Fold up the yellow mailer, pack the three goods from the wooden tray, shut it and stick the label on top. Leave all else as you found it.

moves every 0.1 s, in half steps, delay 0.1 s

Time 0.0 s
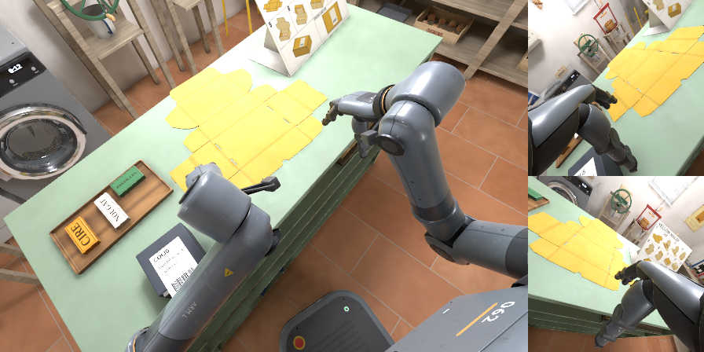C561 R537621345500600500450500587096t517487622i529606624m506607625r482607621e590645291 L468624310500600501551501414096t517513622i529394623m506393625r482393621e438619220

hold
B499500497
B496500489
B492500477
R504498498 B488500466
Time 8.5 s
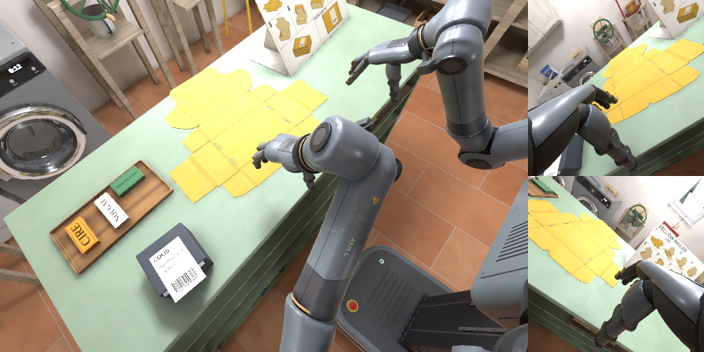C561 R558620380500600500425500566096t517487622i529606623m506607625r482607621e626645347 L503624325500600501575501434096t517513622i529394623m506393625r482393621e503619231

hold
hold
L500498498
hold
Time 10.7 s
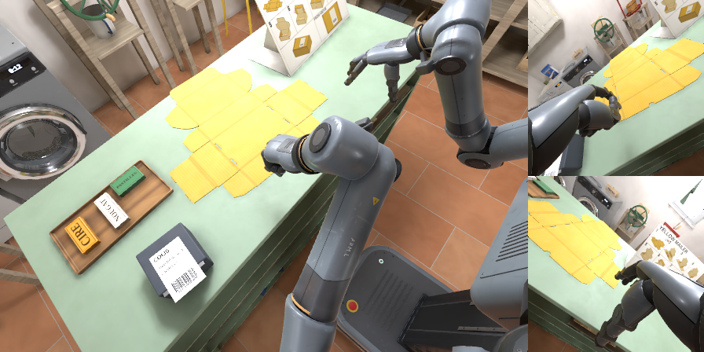C561 R558621381500600500425500566096t517487622i529606623m506607625r482607621e625645347 L503623325500600501576501435000t537421594i530388620m506460570r487462564e503619231

Rt507504502i500503499m500501500 Lt499501500
Rt537526501i501512494m500509498r500504499 Lm500500498
Rt558557488i503527483m500525493r499513495
Rt551581467i504532476m500533487r497527485
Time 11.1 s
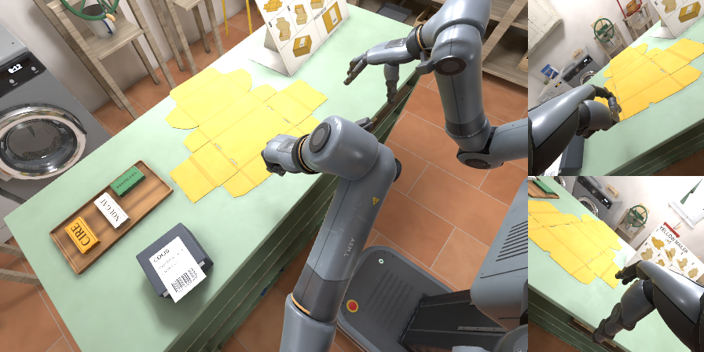C561 R558621381500600500425500566096t529494624i529609622m506609624r482608621e625645347 L503623325500600501576501435000t535423594i529390620m506459565r487463560e503619231

Rt511588454i503524481m500530484r497530480
Rt483565463m500521484
Rt481531482i501505495m500509491
Rt488509496i500503497m500501499r500503497
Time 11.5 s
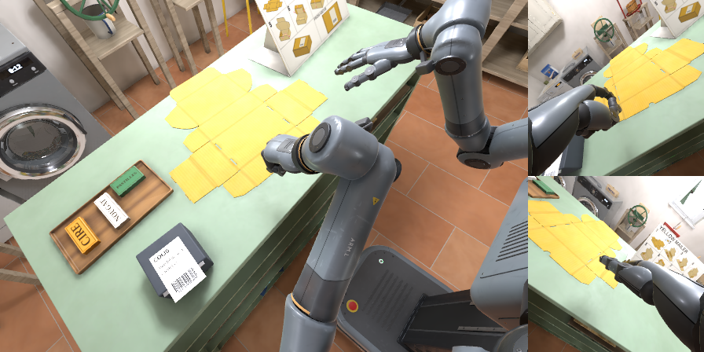C561 R558621381500600500425500566035t573591580i533639602m506647607r479639602e625645347 L503623325500600501576501435000t535423594i529390620m506460565r487463560e503619231

Rt495496507i499494505m500469519r501489509
Rt491489514i498485512m500416513r505447521
Rt483483516i497475518m500397471r509405497
Rt477482512i498483511m500426445r507413455
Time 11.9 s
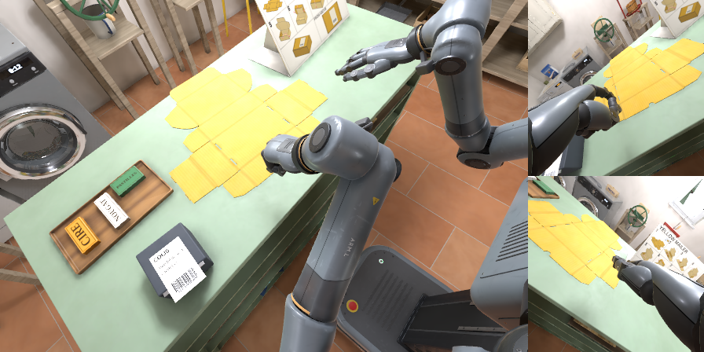C561 R558621381500600500425500566011t559595583i532632608m506613624r480624613e625645347 L503623325500600501576501435000t535423594i529390620m506460565r487463560e503619231

Rt484489506i499491505r503451443
Rt491494502i500498500
Rt496497502i500499500m500500493
Rt497498500i500501499m500501495r500500494
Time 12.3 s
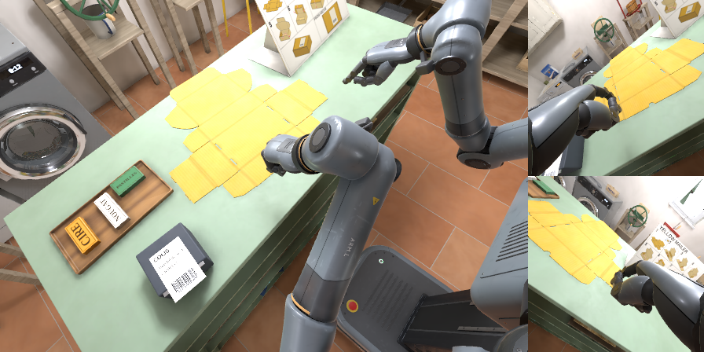C561 R558621381500600500425500566000t538579594i530611621m506539570r487537565e625645347 L503623325500600501576501435000t535423594i529390620m506460565r487463560e503619231

R479506512502500502500t498499501i500502498m500501496 L477506514502502502500
R446518533504502504500t499500499 L442514534504506504500
R425528547506502505500i500503498 L419520548506508505500
R419530550505502507500 L410524551508508505500
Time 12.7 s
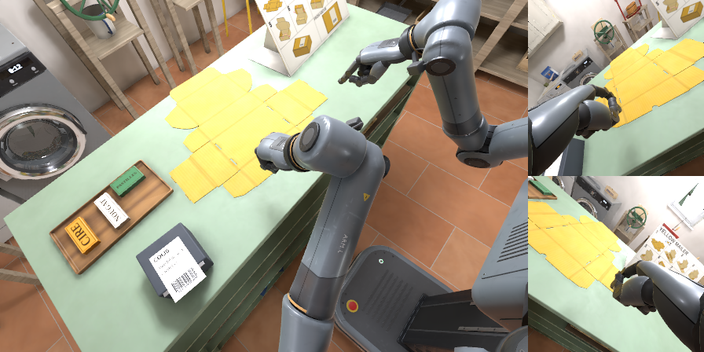C561 R552622384498600501425498566000t535577595i529607623m506540565r487537560e624644348 L498625329498600502574503433000t535423594i529390620m506460565r487463560e503618231

R419528550505502507500 L413522550508508505500
R421526548507502507500 L415520550507508507500
R423526549507500509500 L415520550507508507500
R421528548507500509500 L415522550507510507500
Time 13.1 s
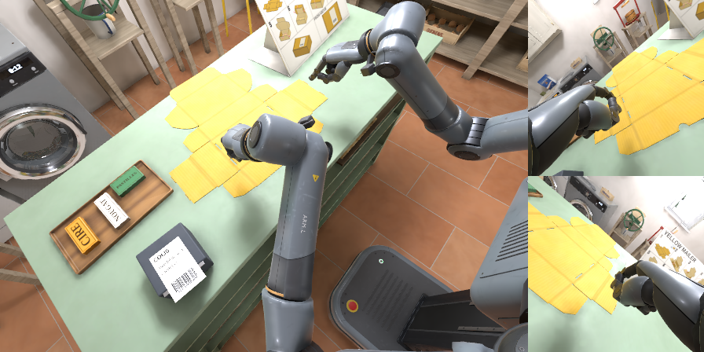C561 R534628395495600505426493567000t535578594i529607623m506540565r487537560e618641352 L478630340495600506570508429000t535423594i529390620m506460565r487463560e501616235

R421528550507502509500 L414522552509510507500e491484531
R421526548507502509500 L412520552509508507500
R421526548507502509500 L415520550507508507500
R423530551507502507500 L415522550507508507500
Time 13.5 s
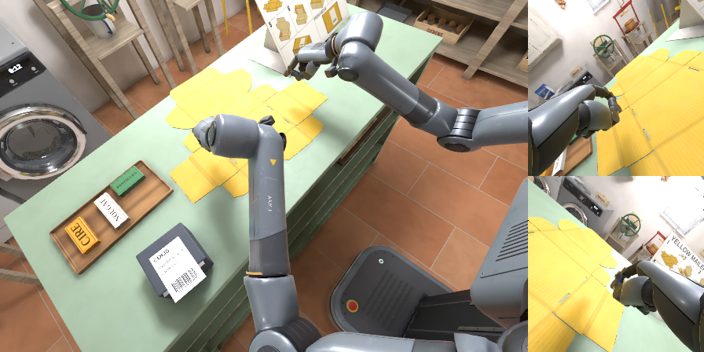C561 R517634406490599510427486567000t535578594i529607623m506540565r487537560e610636355 L459635352491599511564514424000t535423594i529390620m506460565r487463560e499613242

R428536553505502507500 L417528550507508507500
R436542558505502507500 L419536548507506507500
R449550563 L423546543
R465556565 L432558539
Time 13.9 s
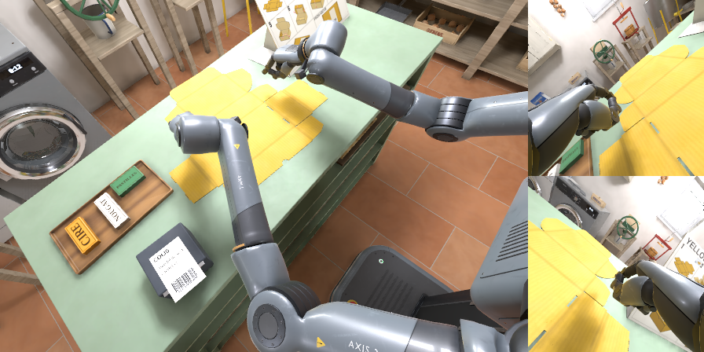C561 R501642418487598513429481567000t535578594i529607623m506540565r487537560e601629359 L440641363489598515559519422000t535423594i529390620m506460565r487463560e499609256

R481546550 L451548529
R493524525 L479522514
hold
R502496496502500502500
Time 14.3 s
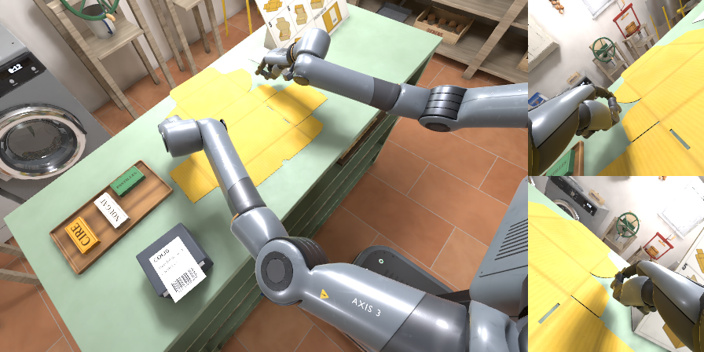C561 R495651428486598514429480567000t535578594i529607623m506540565r487537560e597624361 L430651369488598516559520421000t535423594i529390620m506460565r487463560e503604270

L500498498
hold
hold
hold
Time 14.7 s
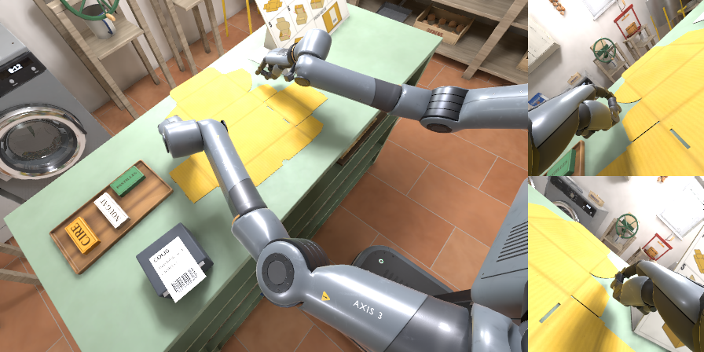C561 R495651428485598514429479567000t535578594i529607623m506540565r487537560e597624361 L430650369488598516559520422000t535423594i529390620m506460565r487463560e503604270

hold
hold
L500500502
hold
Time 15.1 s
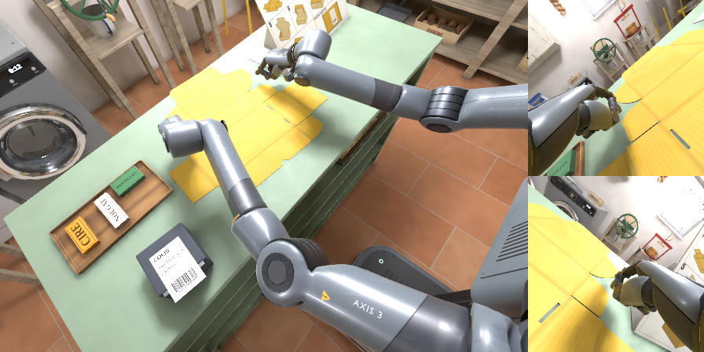C561 R495651428485598514429479567000t535578594i529607623m506540565r487537560e597624361 L430650369488598516559521422000t535423594i529390620m506460565r487463560e503604270

hold
R500530500 L502530498
R498558500 L500558498
R500556500e506506499 L500556500
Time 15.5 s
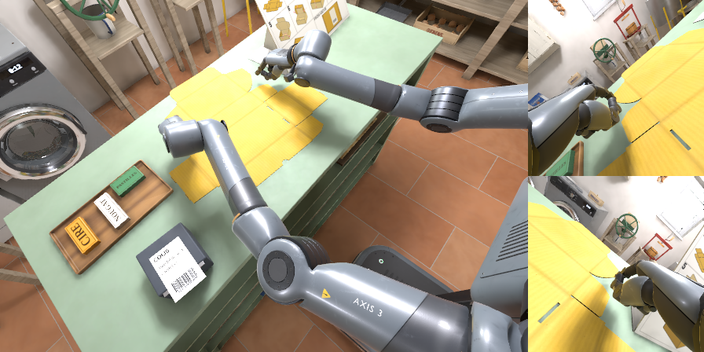C561 R495653428485598514429479567000t535578594i529607623m506540565r487537560e597625361 L430653369488598516559521422000t535423594i530390620m506460565r487463560e503605271

R500534500e510502505 L500534502
R502516500i500503498
Ri500503498 L500502500
Ri500502498
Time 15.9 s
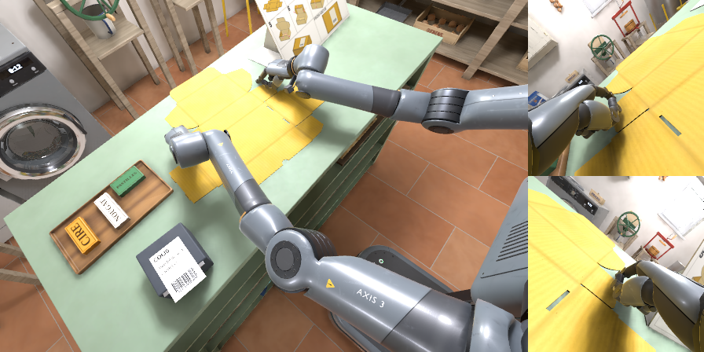C561 R495661428484598515429478567000t535578594i529608622m506540565r487537560e598625361 L430661369488598517558521422000t535423594i530390620m506460565r487463560e506606274

Ri500502498
Ri500502497 L500502500
Li500501501
Ri500501497
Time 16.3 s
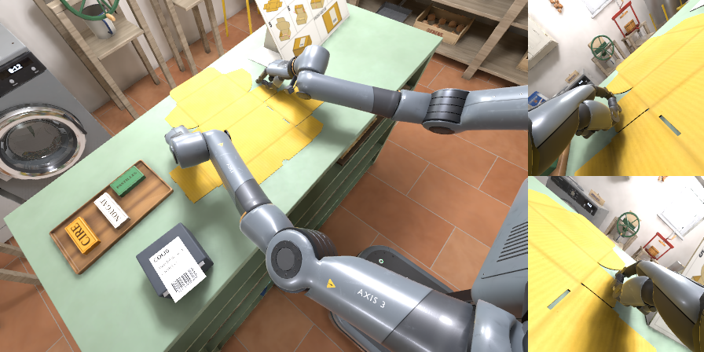C561 R495661428484597515429478567000t535578594i530610622m506540565r487537560e598626361 L430661369488598517558521422000t535423594i530390620m506460565r487463560e506606274

Ri500500497 Li500501501
hold
R500504500i500499500 L500504500
R500508500i500498501 L500510500
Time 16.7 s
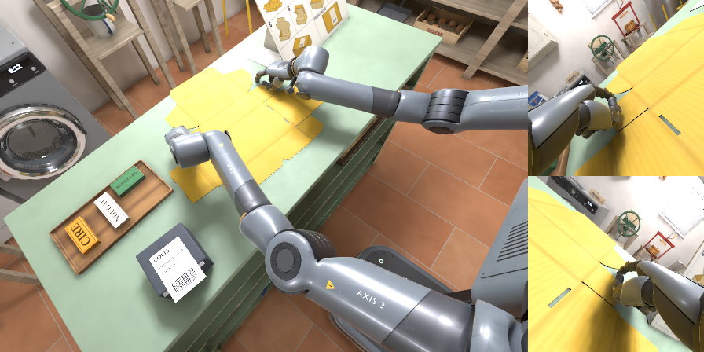C561 R495662428485598515429479567000t535578594i530612617m506540565r487537560e598625361 L430661369487598517558521422000t535423594i530390621m506460565r487463560e506606273

R500508500i500497502 L500510502
hold
R498508502i500496503 Li500501500
hold
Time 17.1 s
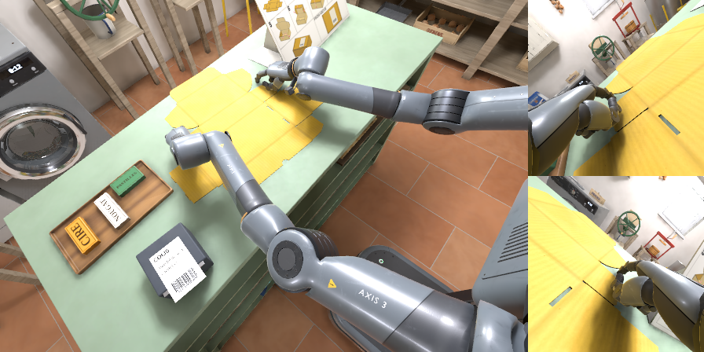C561 R495662428484598515429478567000t535578594i530613617m506540565r487537560e598626361 L430662369487598517558522422000t535423594i530389621m506460565r487463560e506606274

Ri500496503
Ri500496502 L498508500
Ri499495502
Ri500496502 Li500502501
R496510496i500496502 L506508503
R492508483 L517508508
